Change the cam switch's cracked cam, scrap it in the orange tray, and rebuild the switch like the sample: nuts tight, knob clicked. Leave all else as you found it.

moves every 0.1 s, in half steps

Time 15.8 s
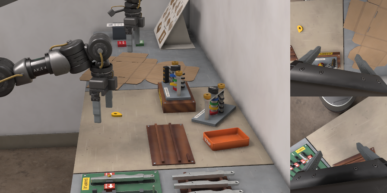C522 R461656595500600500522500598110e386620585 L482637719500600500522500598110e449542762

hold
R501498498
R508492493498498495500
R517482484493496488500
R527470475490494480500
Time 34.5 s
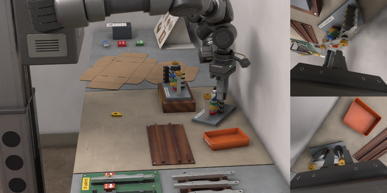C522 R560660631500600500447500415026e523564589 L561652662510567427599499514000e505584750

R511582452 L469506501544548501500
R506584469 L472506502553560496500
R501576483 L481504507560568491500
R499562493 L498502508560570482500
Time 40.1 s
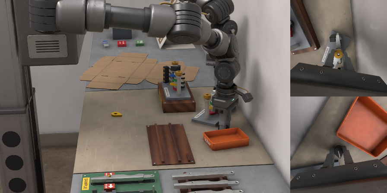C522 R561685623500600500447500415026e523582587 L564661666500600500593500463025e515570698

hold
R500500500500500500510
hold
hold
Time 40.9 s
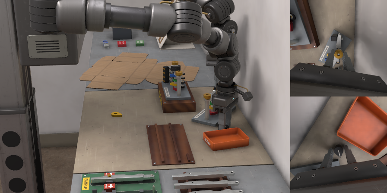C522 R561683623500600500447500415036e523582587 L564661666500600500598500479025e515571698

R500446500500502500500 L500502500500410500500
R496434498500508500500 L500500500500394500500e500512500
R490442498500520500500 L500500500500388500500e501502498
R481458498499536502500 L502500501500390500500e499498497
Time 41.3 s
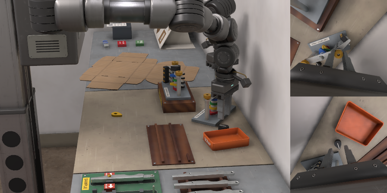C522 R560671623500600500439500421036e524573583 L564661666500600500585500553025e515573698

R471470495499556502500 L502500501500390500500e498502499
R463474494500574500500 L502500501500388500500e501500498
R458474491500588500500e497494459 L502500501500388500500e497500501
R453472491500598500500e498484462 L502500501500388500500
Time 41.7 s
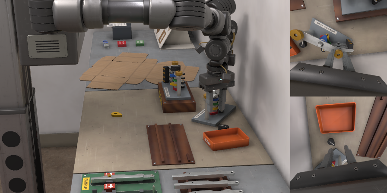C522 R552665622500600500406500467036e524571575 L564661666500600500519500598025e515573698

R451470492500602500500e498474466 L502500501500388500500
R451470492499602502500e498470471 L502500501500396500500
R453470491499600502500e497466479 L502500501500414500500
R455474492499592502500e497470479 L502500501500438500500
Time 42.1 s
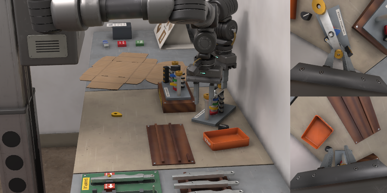C522 R541658620500600499408501539036e523565568 L564661666500600500452500588025e515576698

R461478493500578500500e496470485 L502502501500468500500
R471484495500560500500e497480488
R482488496501540503500e497490492
R490494498501524503500e499502493 L502502501500500500500
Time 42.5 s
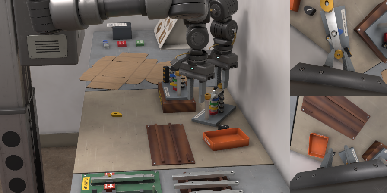C522 R535655619500600500430500571036e522561565 L564661666500600500444500583025e515577697

Re500504496
hold
hold
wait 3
R497498501
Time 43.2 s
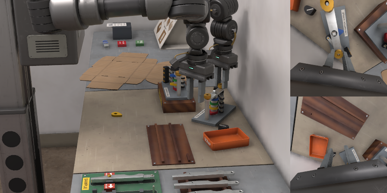C522 R535655619500600500431500573036e522561565 L564661666500600500444500583025e515577698

R495498502
hold
hold
R500500500 L500500500500500500500
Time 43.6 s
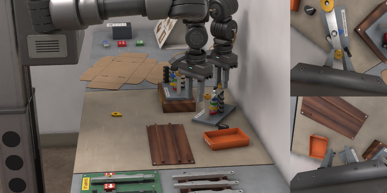C522 R535654619500600500431500573036e522561565 L564661666500600500444500583025e515577698

hold
hold
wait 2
L500500500500500500510
L500500500500500500508
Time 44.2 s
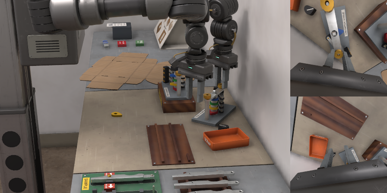C522 R535654619500600500431500573036e522561565 L564661666500600500444500583025e515577698

hold
L500500500
L500500500500512500500
L500500500500536500500
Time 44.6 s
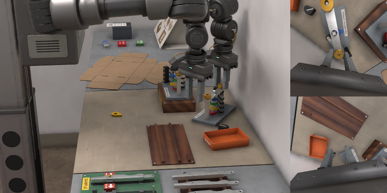C522 R535654619500600500431500573036e522561565 L564661666500600500446500584033e515577698

L502500501500560500500e501484503
L502500501498582499500
L499498502500594500500
L500498500500598500500e500474496
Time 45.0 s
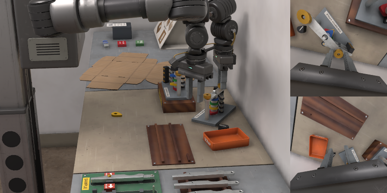C522 R535654619500600500431500573036e522562564 L564661666500600500499500600033e516574699

L498500499500600500500
L498500499500598500500
L498502499500598500500
L502498501500598500500
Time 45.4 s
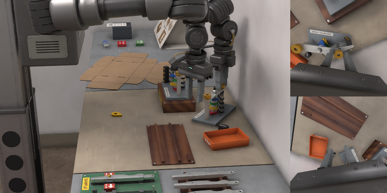C522 R535654619500600500431500573036e522561565 L564661666500600500566500575033e515569698

L502498501500598500500
L500500500500598500500
L498500499501598498500e501496503
L498500499500600500500
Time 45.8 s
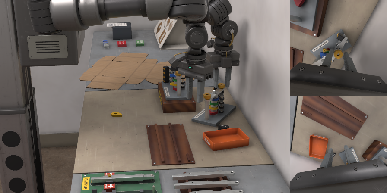C522 R535654619500600500431500573036e522561565 L564661666500600500599500512033e515566697

L499500502500598500500e499500502
L501500503500598500500e501504503
L500500500500592500500
L500500500500576500500e502502501
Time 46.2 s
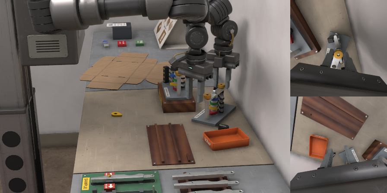C522 R535654619500600500431500573036e522561565 L564661666500600500583500444033e515566697

L498498499500554500500
L498500499500526500500
hold
hold
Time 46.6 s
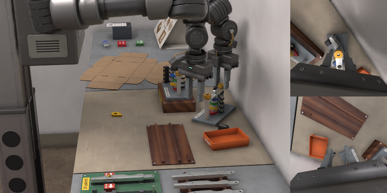C522 R535654619500600500431500573036e522561565 L564661666500600500566500425033e515566697

L500500500500498500487
hold
hold
L500500500
L500500500500498500500
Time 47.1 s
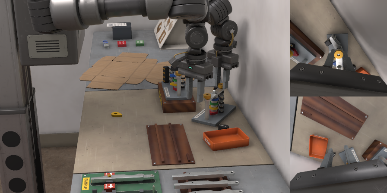C522 R535654619500600500431500573036e522561565 L564661666500600500567500426026e515566697

L500500500500478500500
L500500500500454500490
L500500500500428500500
L500500500498410499500
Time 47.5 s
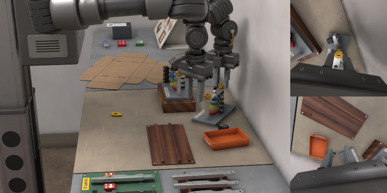C522 R535654619500600500431500573036e522561565 L564661666500600500586500450026e515568697

L500500500498402499500
L500500500500402500500
L500500500500400500500
L500500500500402500500e498506499
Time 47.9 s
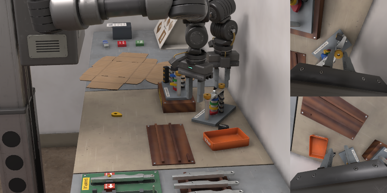C522 R535654619500600500431500573036e522561565 L564661666500600500598500520026e515573698

L500500500500400500500e500496500
L502500501500400500500
L502500501500402500500e500502500
L502500501500402500500e500496500
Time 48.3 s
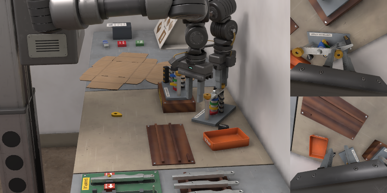C522 R534654619500600500431500573036e522561565 L564661666500600500560500580026e515573698

L502500501500400500500e500494500
L502500501500400500500
L502500501500402500500
L502500501500404500500
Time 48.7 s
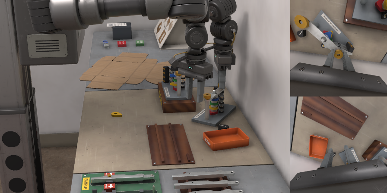C522 R535654619500600500431500573036e522561565 L564661666500600500491500600026e515574698

L502500501500416500500
L502500501500432500500
L502500501500460500500
L502500501500486500500
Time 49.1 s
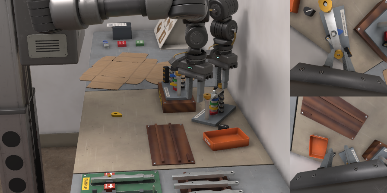C522 R535654619500600500431500573036e522561565 L564661666500600500445500584026e515577698

hold
hold
L500500500500500500500
hold
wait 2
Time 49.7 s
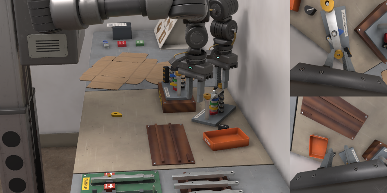C522 R535654619500600500431500573036e522561565 L564661666500600500444500583026e515577698

L500500500500500500500
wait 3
L500500500500500500510
L500500500500500500507
hold
hold
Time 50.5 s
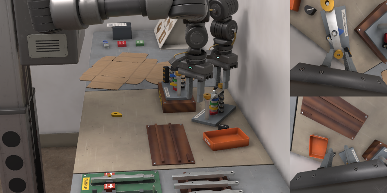C522 R535654619500600500431500573036e522561565 L564661666500600500444500583033e515577698

L500500500500504500500
L500500500500526500500
L502498501500552500500
L500498500500574500500e499476502
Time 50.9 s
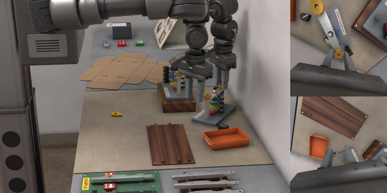C522 R535654619500600500431500573036e522561565 L564661666500600500467500594033e515577698

L500500500501590498500
L499500502500598500500
L500500500500598500500
L500498500500598500500
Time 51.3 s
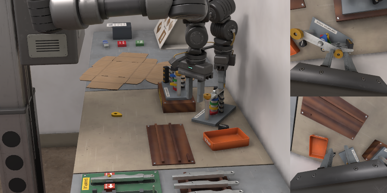C522 R535654619500600500431500573036e522561565 L564661666500600500537500593033e515572698

L500498500500598500500
L500498500500600500500
L498500499500598500500
L500500500500598500500
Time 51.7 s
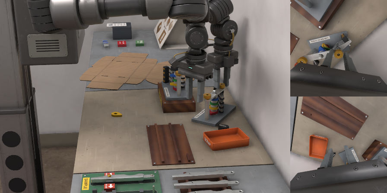C522 R535654619500600500431500573036e522561565 L564661666500600500589500545033e515568698

L500500500500600500500
L500500500500600500500e501490498
L500498500500598500500e502500501
L500500500500598500500e503502504
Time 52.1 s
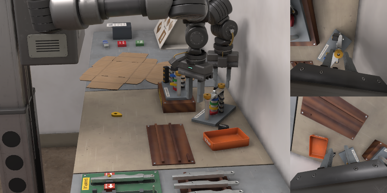C522 R535654619500600500431500573036e522561565 L564661665500600500596500473033e515566697

L499500502500596500500e501504503
L499500502500582500500
L500500500500564500500e504500502
L500500500500536500500
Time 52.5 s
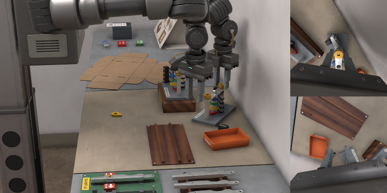C522 R535654619500600500431500573036e522561565 L564661666500600500568500427033e515566697

L500500500500512500500
hold
hold
L500500500500500500487
hold
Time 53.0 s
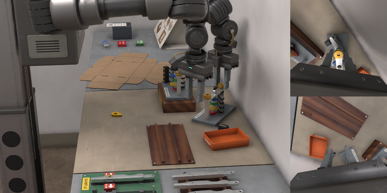C522 R535654619500600500431500573036e522561565 L564661666500600500567500425033e515566697

hold
hold
L500498500500496500500
L500498500500476500500
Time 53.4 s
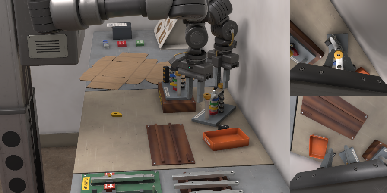C522 R535654619500600500431500573036e522561565 L564661666500600500569500428026e515566697

L500498500500450500500
L500498500500426500490
L500498500500410500500
L500498500500402500500
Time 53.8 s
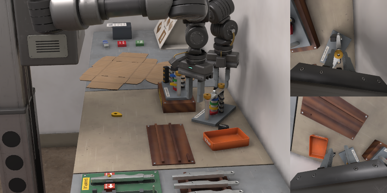C522 R535654619500600500431500573036e522561565 L564661666500600500597500476026e515570698

L500498500500402500500
L501498498500400500500e499512497
L501498498500400500500
L501498498500400500500e499500497
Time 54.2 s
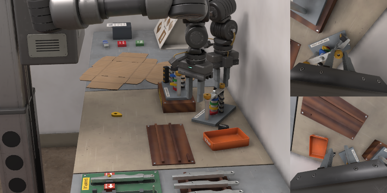C522 R535654619500600500431500573036e522561565 L564661666500600500588500548026e515573698

L501498498500402500500e500492500
L503498499500402500500e501494498
L503498499500402500500e499498497
L502498501500402500500e500498500
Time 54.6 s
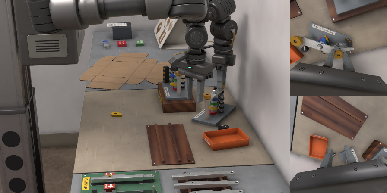C522 R535654619500600500431500573036e522561565 L564661666500600500534500594026e515573698

L502498501500400500500
L502498501500400500500
L502498501500404500500
L502498501500418500500
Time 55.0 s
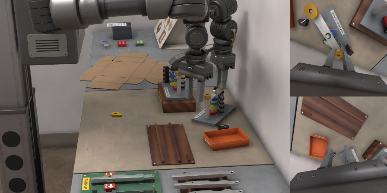C522 R535654619500600500431500573036e522561565 L564661666500600500465500594026e515576698

L502498501500436500500
L502498501500464500500
L502498501500486500500
hold
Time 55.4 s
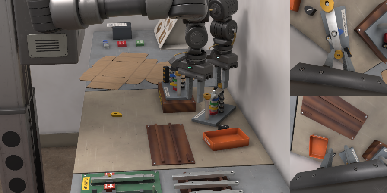C522 R535654619500600500431500573036e522561565 L564661665500600500444500583026e515577698

hold
L500500500500500500500
hold
hold
hold
L500500500500500500500
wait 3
L500500500500500500510
L500500500500500500507
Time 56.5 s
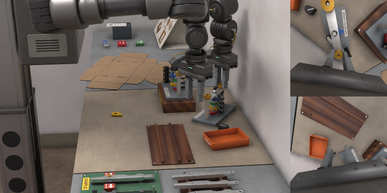C522 R535654619500600500431500573036e522561565 L564661665500600500443500582026e515577698

hold
hold
hold
L500498500500518500500
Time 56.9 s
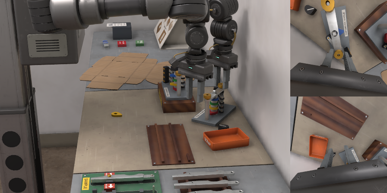C522 R535654619500600500431500573036e522561565 L564661665500600500444500583033e515577698

L502498501500542500500
L502498501500566500500e500480500
L500500500500584500500
L499500502500596500500
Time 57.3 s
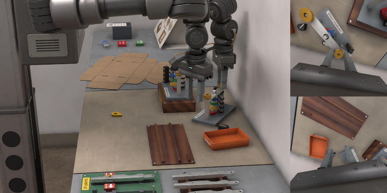C522 R535654619500600500431500573036e522561565 L564661666500600500493500600033e515574698

L498500499500598500500
L500498500500600500500e501474498
L500500500500598500500
L499498502500598500500
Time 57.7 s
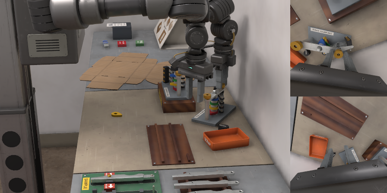C522 R535654619500600500431500573036e522561565 L564661666500600500562500579033e515570698

L500500500500600500500
L500498500500600500500
L500500500500598500500
L500500500500598500500e502494501
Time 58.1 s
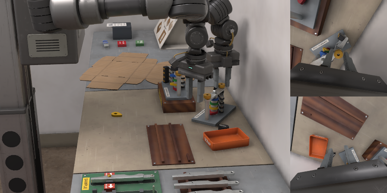C522 R535654619500600500431500573036e522561565 L564661666500600500599500517033e515566697

L500500500500598500500e503502504
L500500500500598500500e503502504
L500498500500598500500e504500502
L498500499500590500500
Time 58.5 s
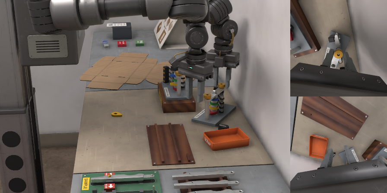C522 R535654619500600500431500573036e522561565 L564661666500600500585500448033e515566697

L499500502500574500500e503504504
L500500500500548500500
L500500500500522500500
hold
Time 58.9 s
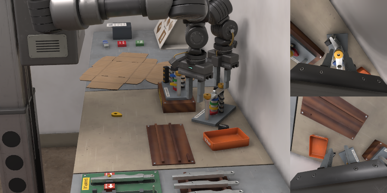C522 R535654619500600500431500573036e522561565 L564661666500600500566500425033e515566697

hold
L500500500500498500487
hold
hold
hold
